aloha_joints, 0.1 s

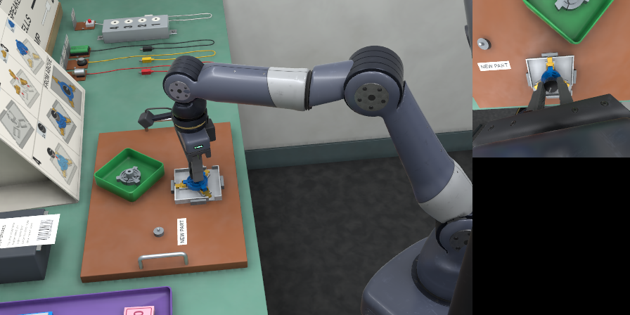R joints -40 39 51 0 90 150, 477 348 66, 0 0 -100, 94 -34 0, 26. Torso joints 282. Base. Camera -373 848 934, 62 -44 -65, -61 -79 -5
[-0.694, 0.678, 0.891, 0.001, 1.569, 2.614, 0.23, 0.282, 0.000, 0.000, 0.000]

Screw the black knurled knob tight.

[-0.692, 0.672, 0.906, 0.007, 1.556, 2.917, 0.37, 0.282, 0.000, 0.000, 0.000]
